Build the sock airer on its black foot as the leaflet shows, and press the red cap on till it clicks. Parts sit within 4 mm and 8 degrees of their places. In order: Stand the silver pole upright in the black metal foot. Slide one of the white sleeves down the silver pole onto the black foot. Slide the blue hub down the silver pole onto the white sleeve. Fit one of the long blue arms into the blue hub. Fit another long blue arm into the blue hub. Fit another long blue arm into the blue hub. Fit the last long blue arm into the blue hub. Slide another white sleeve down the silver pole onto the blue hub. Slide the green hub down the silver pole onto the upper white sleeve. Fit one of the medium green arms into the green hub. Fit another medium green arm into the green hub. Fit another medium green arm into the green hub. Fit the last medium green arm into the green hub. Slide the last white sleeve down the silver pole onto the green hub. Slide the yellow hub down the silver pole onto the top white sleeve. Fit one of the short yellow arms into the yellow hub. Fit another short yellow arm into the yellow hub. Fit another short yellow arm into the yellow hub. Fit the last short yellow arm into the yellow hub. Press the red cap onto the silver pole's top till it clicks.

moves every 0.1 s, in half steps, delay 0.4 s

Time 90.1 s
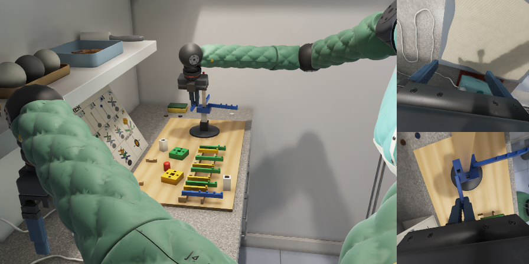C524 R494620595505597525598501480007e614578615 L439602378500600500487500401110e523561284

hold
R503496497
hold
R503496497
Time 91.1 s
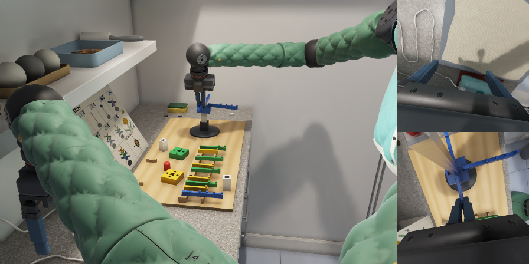C524 R500620593504597524598501480007e619575617 L439602378500600500487500401110e523561284

R501506499500500500500
R501506499
R501508499
R501508499
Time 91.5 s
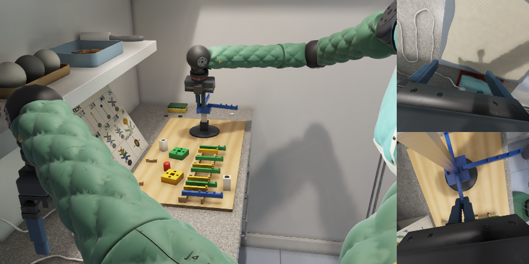C524 R500623593502597524598502481007e620575617 L438602379500600500487500401110e523561284

R503508497
R503504497
hold
hold
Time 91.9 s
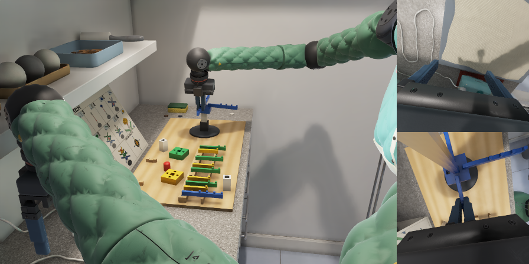C524 R499625593503597524598502481007e620576617 L439602378500600500487500401110e523561284

hold
R501496499500500500513
hold
hold
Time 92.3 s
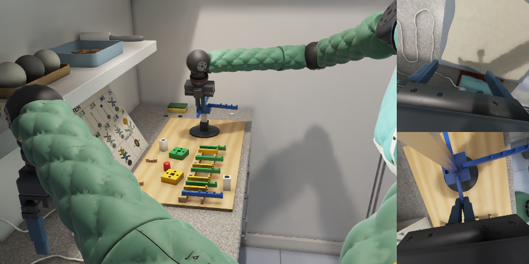C524 R499626593503597524598502481007e620577617 L439602378500600500487500401110e523561284

hold
R503488497
R504476496
R503462486
R502452472
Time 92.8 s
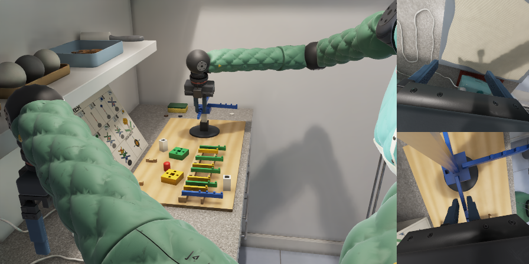C524 R499626593503597524598502481020e620577617 L439602378500600500487500401110e523561284

R502450452
R502454438e462508491
R503462419500496500500e453496494
R504468401500492500500e446508487
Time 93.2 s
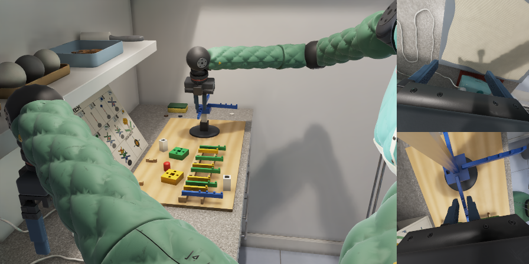C524 R499622592503597524598502481020e619576617 L439602378500600500487500401110e523561284

R507474384500486500500e439510483
R505482380500480500500e435512478
R504486375500470500500e432524473
R503494373500458500500
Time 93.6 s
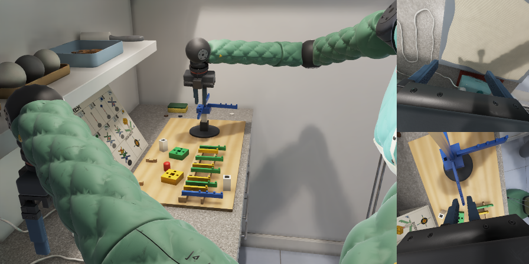C524 R500613580502597524598502482020e614575617 L439602378500600500487500401110e523562284

R505496374500450500500
R503498373499442499500
R502502374500438497500
R502508377501434499500
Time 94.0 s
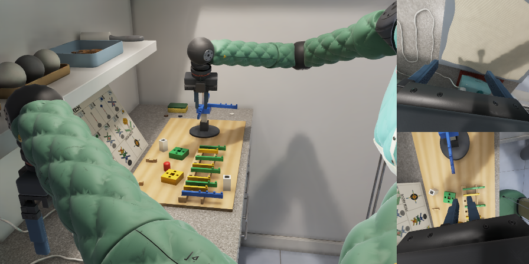C524 R500610557499597525600502494020e603577613 L438602378500600500487500401110e523561284

R502518377500432500500e432504467
R504530381500432500500e434494470
R504544387500432500500e444512466
R505560391499432501500
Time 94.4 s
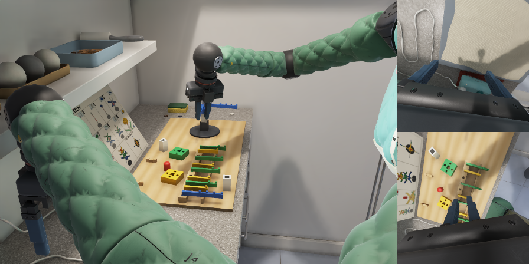C524 R501610527489597523592501539020e589584606 L439602378500600500487500401110e523561284

R503566408499440501500
R504572421500448500500
R503570439500460500500
R503562456499470501500
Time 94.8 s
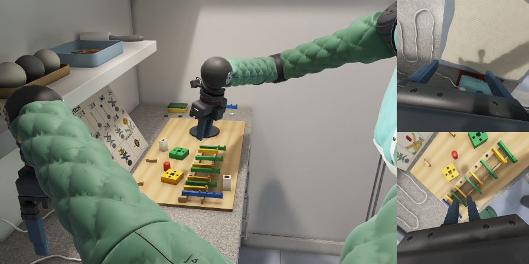C524 R501615504481597517566500575020e576585598 L438602378500600500487500401110e523562284

R504550470499478501500
R504534487
R504520496
R503506500500500500500
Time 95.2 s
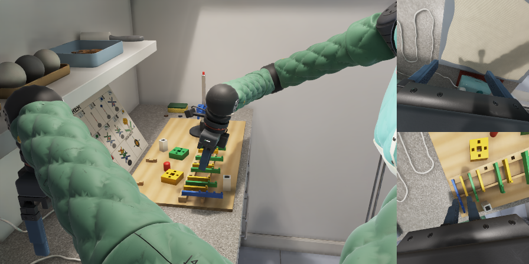C524 R501632483475597507526500597020e571593591 L438602378500600500487500401110e523562284

hold
hold
hold
R503498503
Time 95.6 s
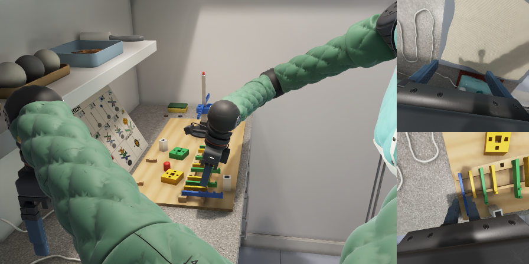C524 R501641479474596504516500599020e572597589 L439602378500600500487500401110e523562284

R503498506
hold
hold
R501498501
hold
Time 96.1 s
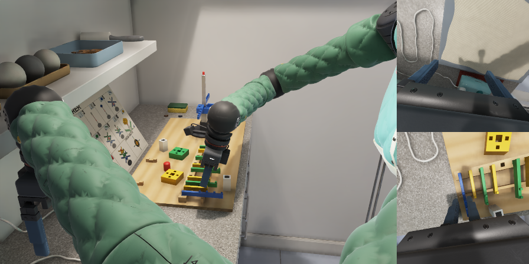C524 R501641479474597504516500599020e572597589 L438603378500600500487500401110e523562284

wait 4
R499512501
R494528503
R493536504
R490536504
R492530503
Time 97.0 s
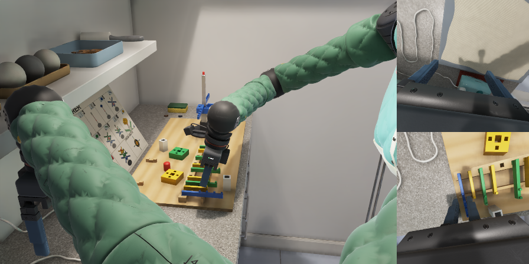C524 R501641479474597504516500599020e572597589 L438602378500600500487500401110e523562284

R496522501499500499480
R500512503
hold
hold
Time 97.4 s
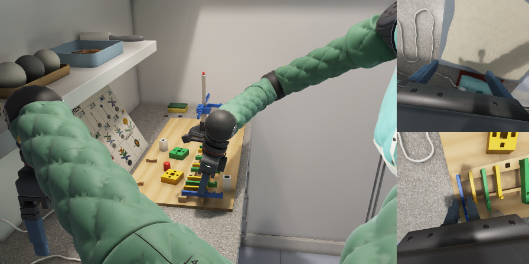C524 R499649480474597504516500599020e573599588 L438602378500600500487500401110e523562284

hold
hold
R503494500
R503484500e490492499
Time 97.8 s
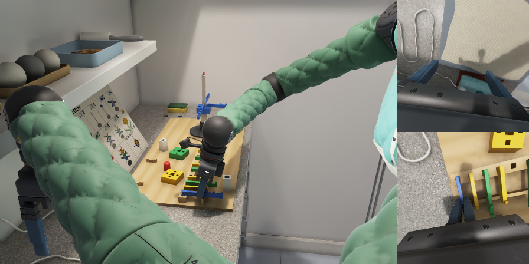C524 R498652480475597504516500599007e574600588 L438602378500600500487500401110e523562284

R501470501e486486500
R496454507e486482503
R487446513e485478505
R476450524500498500500
R468462539500494500500
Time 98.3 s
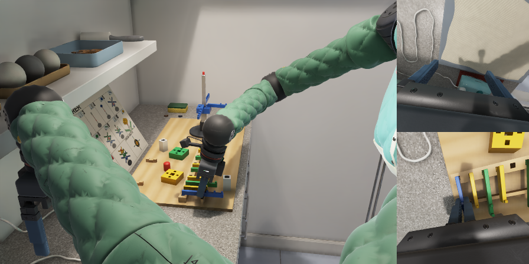C524 R498651480475597504516500599007e573600588 L438602378500600500487500401110e523561284

R463470556499486501500
R460478570499476501500
R459478583499466501500
R461478593501458501500
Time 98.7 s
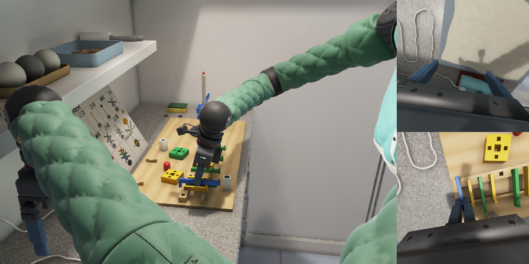C524 R496642482475597504516500599007e571594590 L438602378500600500487500401110e523561284

R472480595501448501500
R479478599499438501500
R488478596499434501500
R492478595500432500500
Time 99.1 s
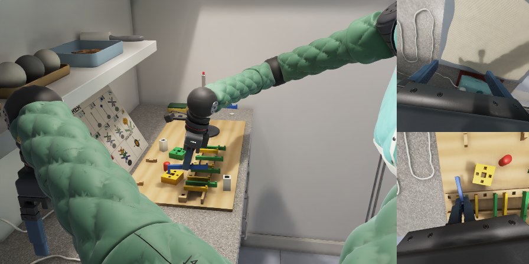C524 R486636497475597499498501600007e577585598 L438603378500600500487500401110e523561284

R495478595500432500500
R495478595500432500500
R497480595500432500500
R500480595500432500500e507472510
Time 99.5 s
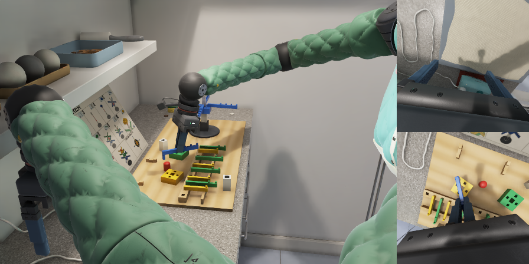C524 R481632515476597490462501592007e588574609 L439602378500600500487500401110e523561284

R503480595501432501500
R504478596501430501500
R507478596501432501500
R509478597500432500500
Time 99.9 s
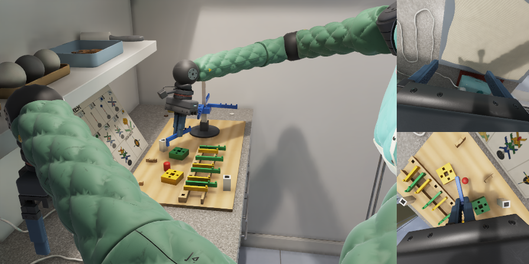C524 R479628539486597478418501557007e597565615 L439602378500600500487500401110e523561284

R510478599501430499500
R509478597503432500500
R509478597501432501500
R510478599500430500500
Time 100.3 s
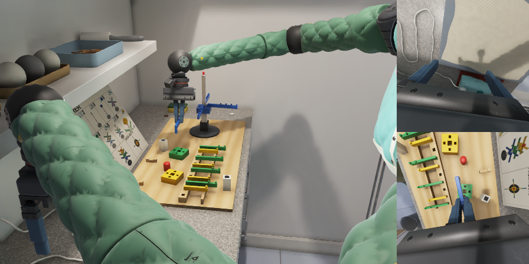C524 R480624560498596474400500509007e601560617 L439602378500600500487500401110e523561284

R510480599503432500500
R507480599503432500500
R507482599501432501500
R509486595501436501500
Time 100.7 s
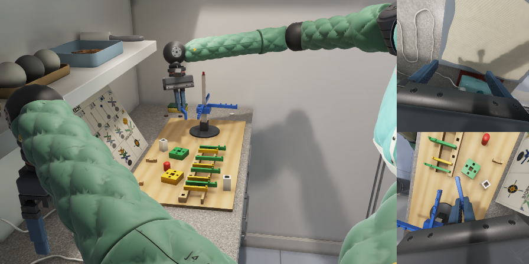C524 R481620583511596476409500459007e601557618 L438602379500600500487500401110e523561284

R510490582503444500500
R511496563503454500500e473492493
R509504548503464500500e476496493
R509508537501474501500
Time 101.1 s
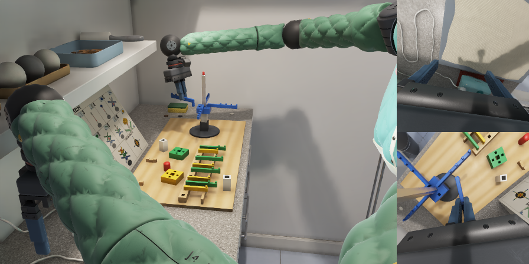C524 R482617602520596483436500423007e599555618 L439602378500600500487500401110e523561284

R509514520500484500500
R507514504
R504510499
hold
